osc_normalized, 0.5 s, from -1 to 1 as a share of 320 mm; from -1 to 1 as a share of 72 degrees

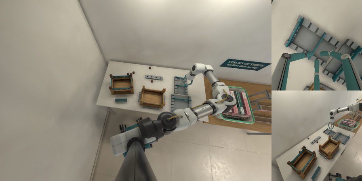R 333 -696 106, 0 1 -100, -90 43 1, 22, tips 0 -17 200, 15 9 199, -15 9 200. Base. Camera 30 -33 1134, 36 -12 -92, -34 -94 -1

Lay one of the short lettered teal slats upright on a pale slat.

[0.001, -0.010, -0.144, 0.001, 0.002, -0.011, 0.76, 0.000, 0.000, 0.000, 0.000, 0.000, 0.000, 0.000, 0.000, 0.000, 0.000, 0.000, 0.000]
